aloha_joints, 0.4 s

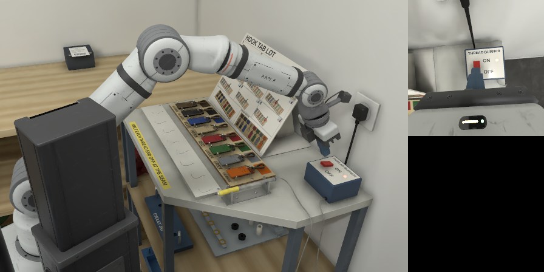R joints 117 40 74 5 41 -11, -264 -658 920, -14 -40 -90, -94 34 -1, 0. Torso joints 386. Base. Camera -694 226 1533, 61 -59 -53, -68 -73 3
[2.046, 0.697, 1.296, 0.091, 0.713, -0.183, 0.00, 0.386, 0.000, 0.000, 0.000]

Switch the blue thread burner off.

[2.047, 0.744, 1.276, 0.094, 0.687, -0.188, 0.00, 0.386, 0.000, 0.000, 0.000]
